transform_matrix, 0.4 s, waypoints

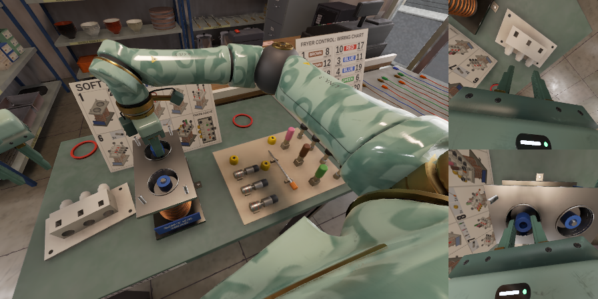R 503 -53 168, 0 0 -100, -100 -5 0, 31. L 538 193 211, 1 0 -100, -31 95 -1, 37. Base. Camera 150 -42 517, 54 -35 -76, -54 -84 0
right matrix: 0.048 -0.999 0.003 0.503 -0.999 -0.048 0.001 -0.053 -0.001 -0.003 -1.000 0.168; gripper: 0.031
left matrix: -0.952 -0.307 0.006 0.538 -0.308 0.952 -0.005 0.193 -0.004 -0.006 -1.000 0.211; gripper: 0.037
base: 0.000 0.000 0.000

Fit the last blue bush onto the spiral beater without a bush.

right matrix: 0.047 -0.999 0.004 0.503 -0.999 -0.047 0.000 -0.054 0.000 -0.004 -1.000 0.157; gripper: 0.021
